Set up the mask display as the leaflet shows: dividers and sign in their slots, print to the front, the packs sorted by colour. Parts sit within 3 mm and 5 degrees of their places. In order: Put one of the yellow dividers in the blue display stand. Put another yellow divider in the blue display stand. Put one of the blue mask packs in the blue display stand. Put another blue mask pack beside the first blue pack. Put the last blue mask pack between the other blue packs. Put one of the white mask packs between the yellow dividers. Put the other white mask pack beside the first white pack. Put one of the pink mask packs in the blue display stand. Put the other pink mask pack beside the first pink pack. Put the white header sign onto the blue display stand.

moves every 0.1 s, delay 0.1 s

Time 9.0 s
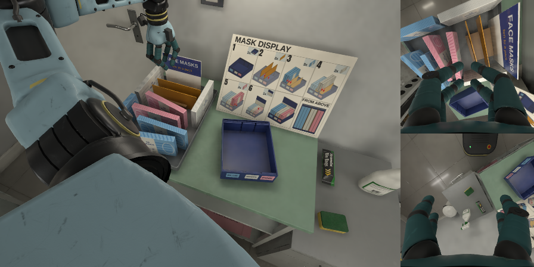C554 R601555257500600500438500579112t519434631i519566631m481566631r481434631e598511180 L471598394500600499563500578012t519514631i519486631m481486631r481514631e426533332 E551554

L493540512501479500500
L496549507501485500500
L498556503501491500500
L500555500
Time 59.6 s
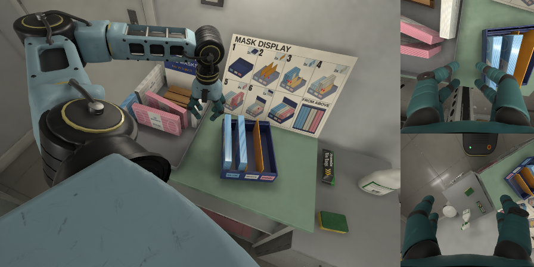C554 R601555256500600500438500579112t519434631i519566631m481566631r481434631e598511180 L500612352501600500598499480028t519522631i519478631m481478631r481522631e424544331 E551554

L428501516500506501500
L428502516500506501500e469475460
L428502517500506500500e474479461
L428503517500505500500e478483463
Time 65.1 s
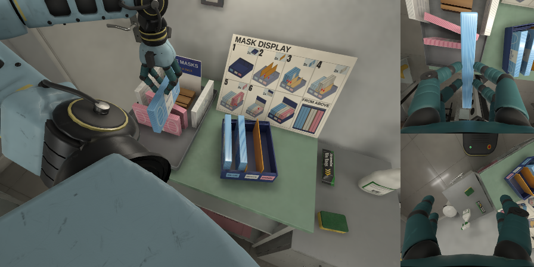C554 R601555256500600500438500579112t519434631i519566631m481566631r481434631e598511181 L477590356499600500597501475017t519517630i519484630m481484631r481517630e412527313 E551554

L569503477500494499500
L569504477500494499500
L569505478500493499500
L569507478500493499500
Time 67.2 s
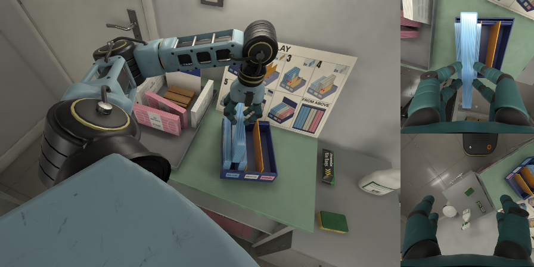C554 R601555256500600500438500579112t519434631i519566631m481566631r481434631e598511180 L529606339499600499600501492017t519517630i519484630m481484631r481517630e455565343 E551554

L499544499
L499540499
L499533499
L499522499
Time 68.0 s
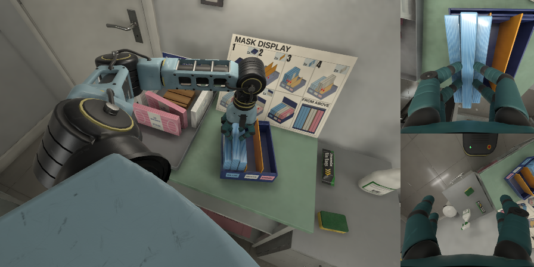C554 R601555256500600500438500579112t519434631i519566631m481566631r481434631e598511180 L529625339499600499600501492017t519517630i519484630m481484631r481517630e453570341 E551554

L500499499t500493498i500511496m500511496r500489496
Lt500498500i500504499m500504499r500496499
Lt500501500i500499500m500499500r500501500
Lt500503500i500497500m500497500r500503500
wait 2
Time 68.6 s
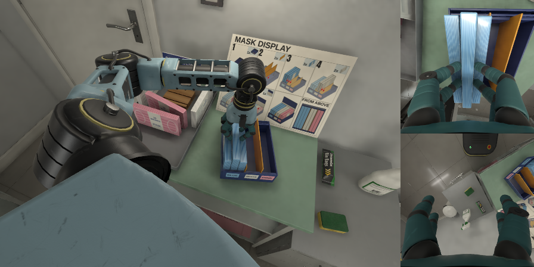C554 R601555256500600500438500579112t519434631i519566631m481566631r481434631e598511180 L529625339499600499600501492022t519520630i519482631m481481631r481520631e453570341 E551554

Li500497500m500497500r500501500
Lt500501500r500501500
Lr500502500
Li500498500
Lm500499500
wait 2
L499481500
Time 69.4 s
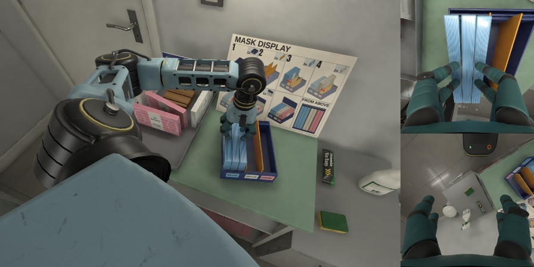C554 R601555256500600500438500579112t519434631i519566631m481566631r481434631e598511180 L529625339499600499600501492027t519521631i519478631m481478631r481522631e453570341 E551554

L497464504
L491455517501503500500
L484458532500506500500
L478471546500509500500
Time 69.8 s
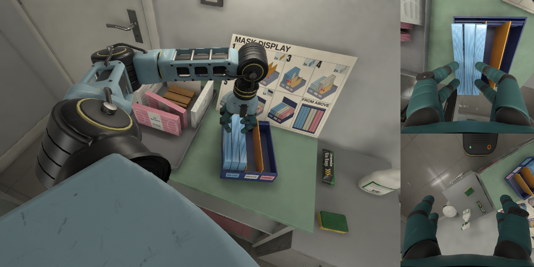C554 R601555256500600500438500579112t519434631i519566631m481566631r481434631e598511180 L528615342499600500600501490027t519521631i519478631m481478631r481522631e452567342 E551554

L474483556500510500500
L472495560500510500500
L471503562501510500500
L471507561501510500500
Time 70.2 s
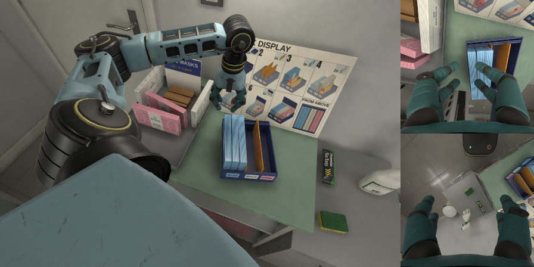C554 R601555256500600500438500579112t519434631i519566631m481566631r481434631e598511180 L521610360499600499598500480027t519521631i519478631m481478631r481522631e447562342 E551554

L471510561501510500500
L471512561501511500500
L472514559501510499500
L474519552501509500500
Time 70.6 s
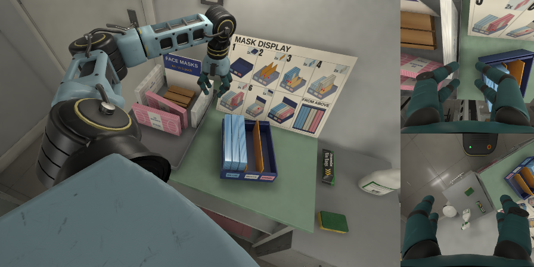C554 R601555256500600500438500579112t519434631i519566631m481566631r481434631e598511180 L512613380500600499595500469027t519521631i519478631m481478631r481522631e445560342 E551554

L479522542502507500500
L486518527502505500500
L493511514
hold
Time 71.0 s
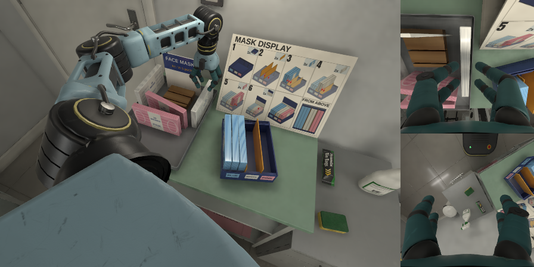C554 R601555256500600500438500579112t519434631i519566631m481566631r481434631e598511180 L506619393500600499592499462027t519521631i519478631m481478631r481522631e448562342 E551554

L499501500
hold
hold
L499509498
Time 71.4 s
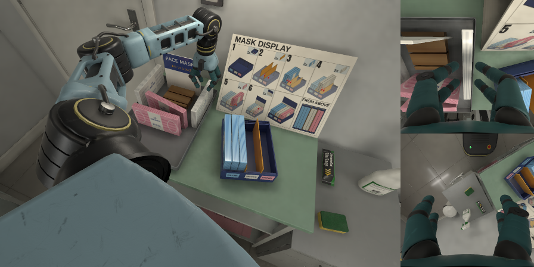C554 R601555256500600500438500579112t519434631i519566631m481566631r481434631e598511180 L505620394500600500592500461027t519521631i519478631m481478631r481522631e448562342 E551554

L499520497
L499529497
L499530497
L499522498
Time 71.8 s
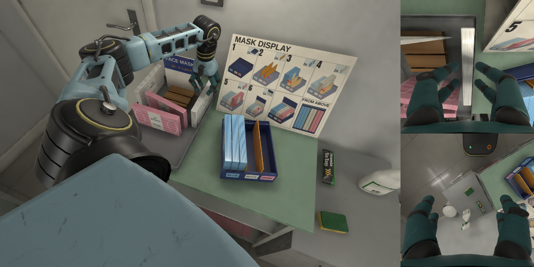C554 R601555256500600500438500579112t519434631i519566631m481566631r481434631e598511180 L505627393500600500592500461027t519521631i519478631m481478631r481522631e448564342 E551554

L500512498
hold
Lt500496500i500504500m500505500r500496500
hold
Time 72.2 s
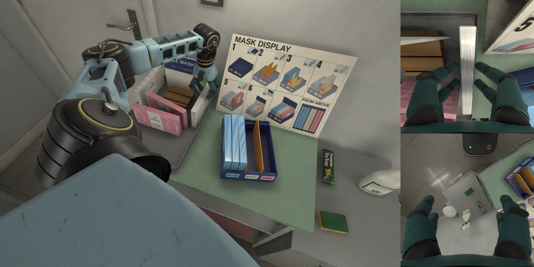C554 R601555256500600500438500579112t519434631i519566631m481566631r481434631e598511180 L505631393500600500592500461027t519521631i519478631m481478631r481522631e449565342 E551554

Li500504500m500505500
Lt500496500i500504500m500505500r500496500
Lt500501501i500504501m500501500r500496501
Li500501500m500502499r500499500
Lt500496499i500506498m500508497r500494498
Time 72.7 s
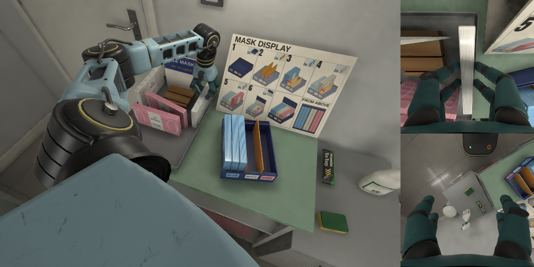C554 R601555256500600500438500579112t519434631i519566631m481566631r481434631e598511180 L505631393500600500592500461020t519519631i519482632m481482631r481518632e449565342 E551554

Lt500492497i500512495m500514495r500488495
Lt500489495i500516493m500517493r500484493
Lt500490496i500515494
Lr500485494
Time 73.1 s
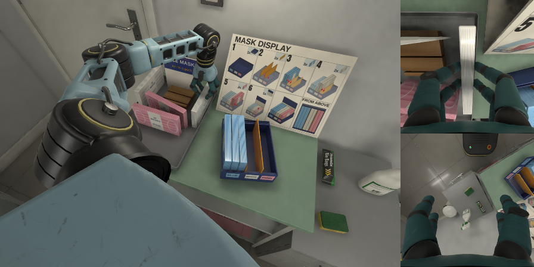C554 R601555256500600500438500579112t519434631i519566631m481566631r481434631e598511180 L505631393500600500592500461017t519517630i519484631m481484631r481517631e449565342 E551554

Lt500491497
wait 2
L500481499
L500462498500499500500
L502445494500498500500
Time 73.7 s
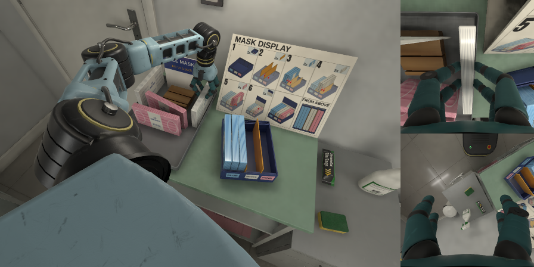C554 R601555256500600500438500579112t519434631i519566631m481566631r481434631e598511180 L505629393500600500592500461017t519517630i519484631m481484631r481517630e449565342 E551554

L504439487500497500500
L509442475500495500500
L515450463500494500500
L522463451500492500500
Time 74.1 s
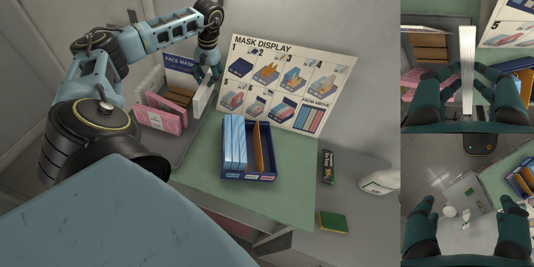C554 R601555256500600500438500579112t519434631i519566631m481566631r481434631e598511180 L507611389501600501594500465017t519517630i519484631m481484631r481517630e446560342 E551554

L527474445499492501500
L533482442499492501500
L538486442499492500500
L542489445499492500500
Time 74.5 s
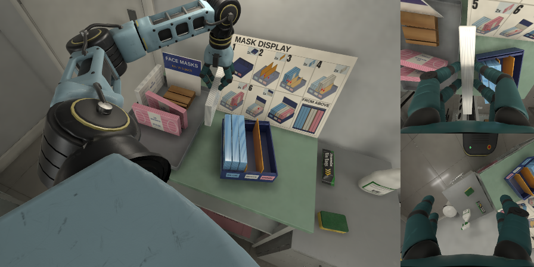C554 R601555256500600500438500579112t519434631i519566631m481566631r481434631e598511180 L517602371500600501597500474017t519517630i519484631m481484631r481517630e447559343 E551554

L546490447499492500500
L549492450499492500500
L551494452499492500500e547509505
L552499454500492500500e548505503
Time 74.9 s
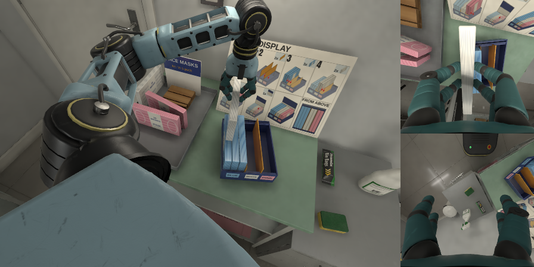C554 R601555256500600500438500579112t519434631i519566631m481566631r481434631e598511180 L530600357500600500598500482017t519517630i519484631m481484631r481517630e455562344 E551554

L550505456500492499500e546498502
L539518464500494499500e534501500
L527527475500495499500
L514525486
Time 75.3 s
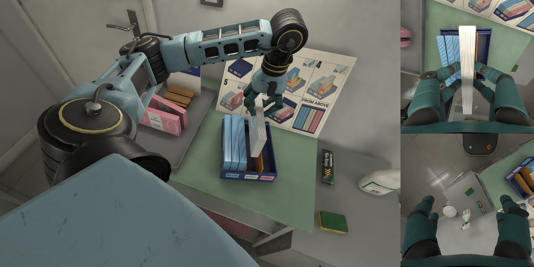C554 R601555256500600500438500579112t519434631i519566631m481566631r481434631e598511180 L545603344499600500599501490017t519517630i519484631m481484631r481517630e469563345 E551554

L506515493
hold
hold
hold
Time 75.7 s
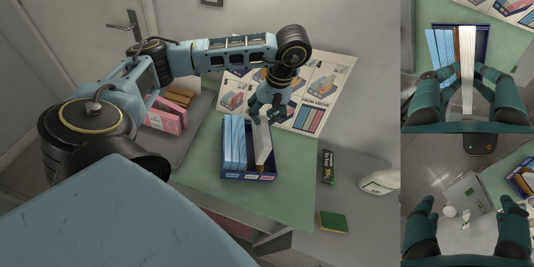C554 R601555256500600500438500579112t519434631i519566631m481566631r481434631e598511180 L547608341500600500600500491017t519517630i519484631m481484631r481517630e472565344 E551554

hold
L499508499499501500500
L499517499499501501500
L499528499
L500536499
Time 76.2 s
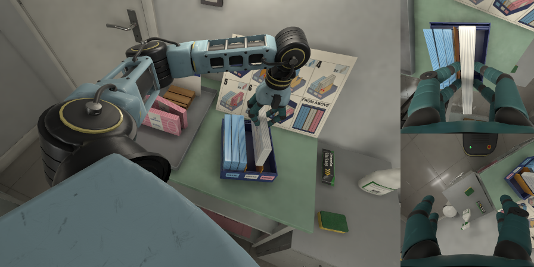C554 R601555256500600500438500579112t519434631i519566631m481566631r481434631e598511180 L547610341500600500600500491017t519517630i519484631m481484631r481517630e471566344 E551554

L501540499500501500500t500492497m500517492
L501542499
L501537499
L500530499
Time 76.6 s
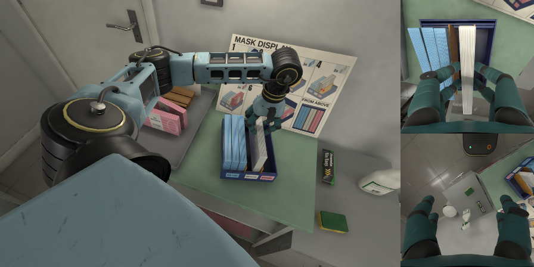C554 R601555256500600500438500579112t519434631i519566631m481566631r481434631e598511180 L548622341499600499599501490017t519517630i519484631m481484630r481517630e472570343 E551554

L499519499
L499510499
hold
hold
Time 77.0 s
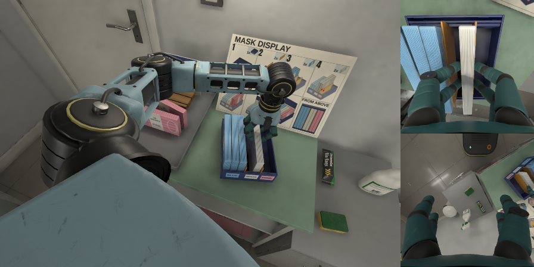C554 R601555256500600500438500579112t519434631i519566631m481566631r481434631e598511180 L548630341499600499599501490017t519517630i519484630m481484630r481517630e472572342 E551554

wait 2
Lt500496499i500507498m500508497r500492498
Lt500500501i500499500m500500501r500501500
Lt500502500i500498500m500498500r500502500
Lt500503500i500497500m500497500r500503500
hold
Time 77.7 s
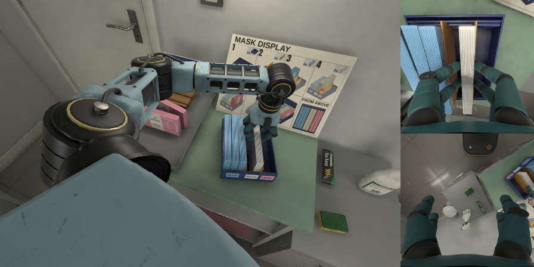C554 R601555256500600500438500579112t519434631i519566631m481566631r481434631e598511180 L548630341499600499599501490021t519518631i519482631m481482631r481519631e472572342 E551554

hold
Li500498500m500498500r500501500
Lt500501500m500498500r500501500
Li500498500m500498500r500501500
Lt500501500m500498500r500501500
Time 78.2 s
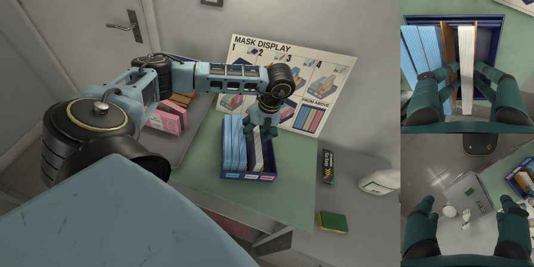C554 R601555256500600500438500579112t519434631i519566631m481566631r481434631e598511180 L548630341499600499599501490026t519521631i519479631m481479631r481521631e472572342 E551554

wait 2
L500480499t500501500
L500462499
L500448499
L499448499
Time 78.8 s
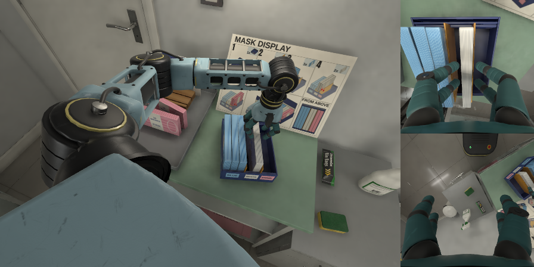C554 R601555256500600500438500579112t519434631i519566631m481566631r481434631e598511180 L548624341500600499599500490028t519522631i519478631m481478631r481522631e472571342 E551554

L499462499
L499478499
hold
hold
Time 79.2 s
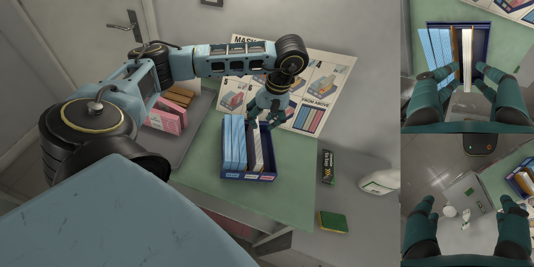C554 R601555256500600500438500579112t519434631i519566631m481566631r481434631e598511180 L548613341499600499599501490028t519522631i519478631m481478631r481522631e472567344 E551554

hold
hold
B500501500
B496508500
B491519501
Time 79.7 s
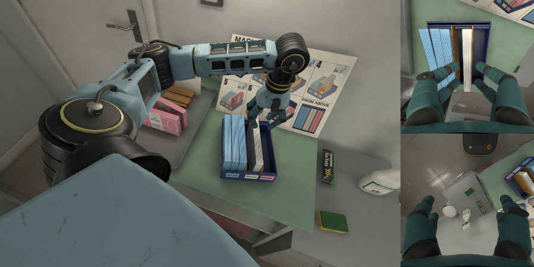C554 R601555256500600500438500579112t519434631i519566631m481566631r481434631e598511180 L548612341499600499599501490028t519522631i519478631m481478631r481522631e472567344 E551554

B488527501
B490523501
L496500502 B495512501
hold
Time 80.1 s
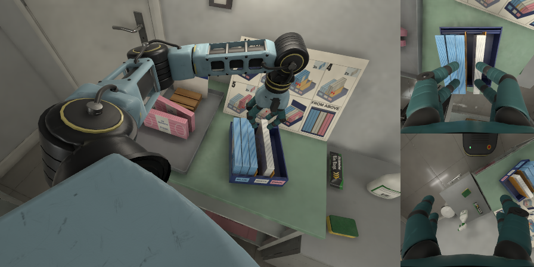C554 R601554256500600500438500578112t519434631i519566631m481566631r481434631e598511180 L548612341499600499599500490028t519522631i519478631m481478631r481522631e473566343 E551554

hold
hold
hold
hold
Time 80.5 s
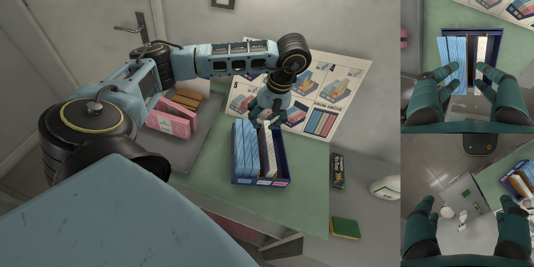C554 R601555256499600500438499579112t519434631i519566631m481566631r481434631e596511181 L548612341499600499599501490028t519522631i519478631m481478631r481522631e471567344 E551554

hold
hold
hold
hold
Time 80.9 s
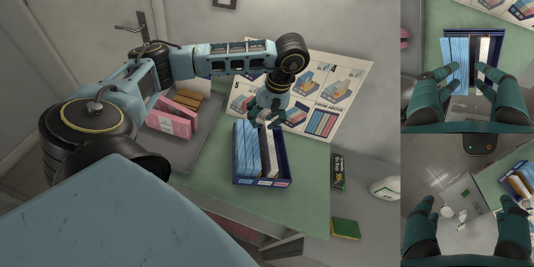C554 R601555256500600500438500579112t519434631i519566631m481566631r481434631e598511180 L548612341499600499599501490028t519522631i519478631m481478631r481522631e473567343 E551554

hold
hold
hold
L496499501
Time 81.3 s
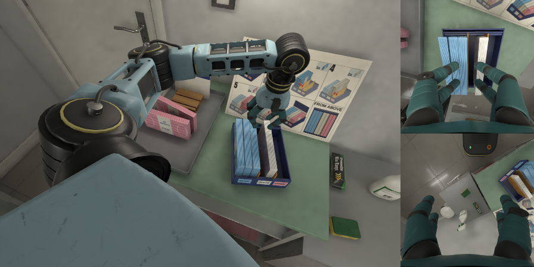C554 R601555256500600500438500579112t519434631i519566631m481566631r481434631e598511180 L548612341499600499599501490028t519522631i519478631m481478631r481522631e472567344 E551554

L485500511500502500500
L471499523500503500500
L457499533500505500500
L448499539500505500500
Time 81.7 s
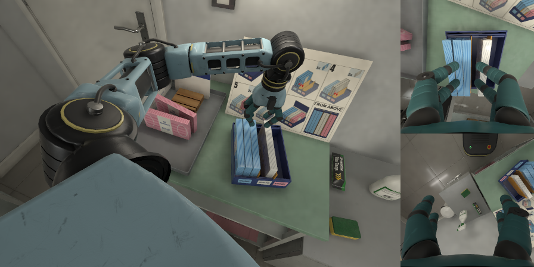C554 R601555256500600500438500579112t519434631i519566631m481566631r481434631e597511180 L543612346499600499599501488028t519522631i519478631m481478631r481522631e465565344 E551554

L444500542500506500500
L444499544501506500500
L444499543500506500500
L445499543501506500500
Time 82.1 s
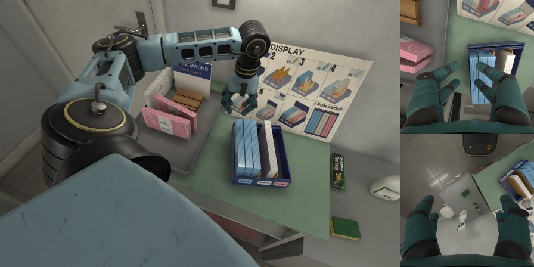C554 R601555256500600500438500579112t519434631i519566631m481566631r481434631e598511180 L529612357500600499598500482028t519522631i519478631m481478631r481522631e453561344 E551554

L444499543500506500500
L444499544501506500500
L443499544501506500500
L444499543501506500500
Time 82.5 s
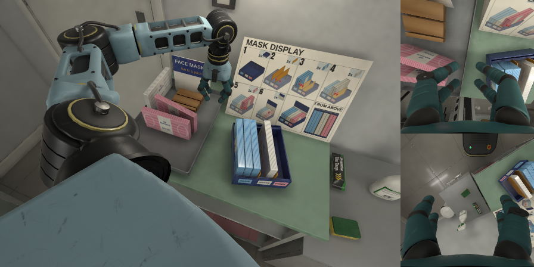C554 R601555256500600500438500579112t519434631i519566631m481566631r481434631e598511180 L509612373500600499597500475028t519522631i519478631m481478631r481522631e438554340 E551554

L444499543501506500500
L444499543501506500500
L444500543501506500500
L444500543501506501500
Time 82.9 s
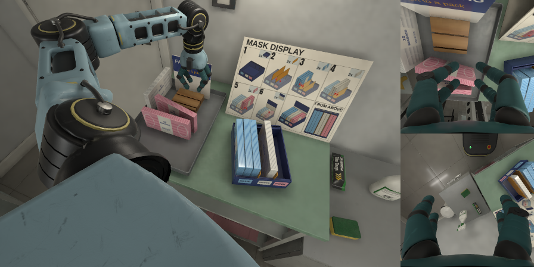C554 R601555256500600500438500579112t519434631i519566631m481566631r481434631e598511180 L494612386501600499595499469028t519522631i519478631m481478631r481522631e434551338 E551554

L445502543501506501500
L444503543501506501500
L445506543
L446510541501503500500
